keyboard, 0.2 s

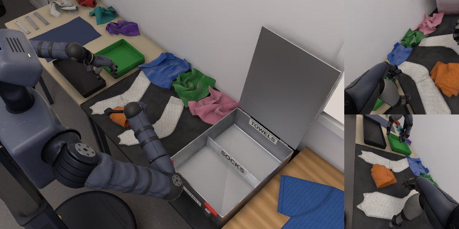R -171 1141 851, 0 100 0, 1 0 100, 96, tips 15 -11 124, 21 104 125, 4 104 125, -12 104 122, -28 103 103. L -320 1097 1076, 0 100 0, -85 0 -52, 50, tips 15 -14 124, 21 -79 125, 4 -79 125, -12 -80 121, -28 -82 109. Base. Camera 2062, -1 79 61, 100 1 0

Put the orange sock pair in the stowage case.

R> a20 f3 w23 e7 L> x1
